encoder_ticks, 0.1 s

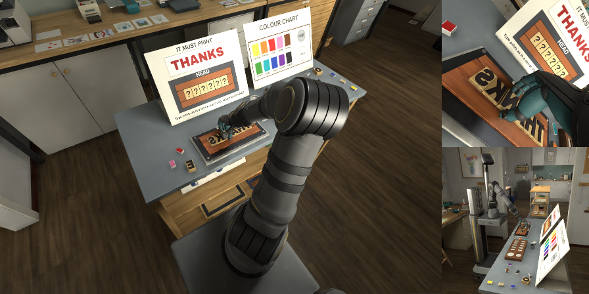R joints 65 26 37 121 37 8 -72, 458 -167 40, 0 -2 -100, 100 1 0, 41, tips 13 8 105, 18 62 105, 3 62 105. Torso joints 522. Base. Camera 3 121 666, 52 -30 -80, -50 -86 0
2786,2341,2466,3430,2474,2134,1226,41,13,8,105,18,62,105,3,62,105,522,0,0,2048

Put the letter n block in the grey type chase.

2773,2316,2453,3427,2473,2156,1242,46,13,5,105,18,65,105,3,65,105,522,0,0,2048
